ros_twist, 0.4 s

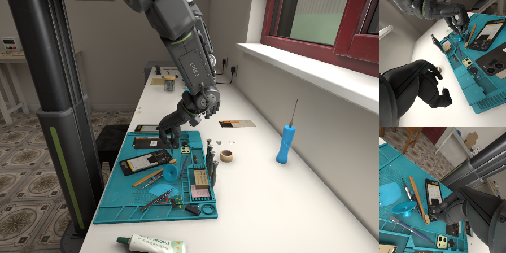R 307 -245 834, 4 9 -100, -96 28 -1, 0, tips 13 31 105, 19 39 104, 6 46 106, -8 35 52, -18 33 47. L 434 -70 845, -6 0 -100, -13 99 1, 14, tips 14 -21 91, 14 -59 92, 5 -37 63, -8 -33 55, -18 -33 50. Base. Camera 324 -808 1180, 6 89 -45, 100 -6 2

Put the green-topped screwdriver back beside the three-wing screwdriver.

right_twist: {linear: {x: 0.023, y: -0.110, z: 0.029}, angular: {x: -0.08, y: 0.00, z: -1.32}}
right_gripper: {position: 0.000}
right_thumb: {thumb_x: 0.000, thumb_y: 0.000, thumb_z: 0.000}
right_index: {index_x: 0.000, index_y: 0.000, index_z: 0.000}
right_middle: {middle_x: 0.000, middle_y: 0.000, middle_z: 0.000}
right_ring: {ring_x: 0.000, ring_y: 0.000, ring_z: 0.000}
right_little: {little_x: 0.000, little_y: 0.000, little_z: 0.000}
left_twist: {linear: {x: 0.000, y: -0.001, z: 0.000}, angular: {x: 0.00, y: 0.00, z: 0.00}}
left_gripper: {position: 0.014}
left_thumb: {thumb_x: 0.000, thumb_y: 0.000, thumb_z: 0.000}
left_index: {index_x: 0.000, index_y: 0.000, index_z: 0.000}
left_middle: {middle_x: 0.000, middle_y: 0.000, middle_z: 0.000}
left_ring: {ring_x: 0.000, ring_y: 0.000, ring_z: 0.000}
left_little: {little_x: 0.000, little_y: 0.000, little_z: 0.000}
cmd_vel: {linear: {x: 0.000, y: 0.000}, angular: {z: 0.000}}
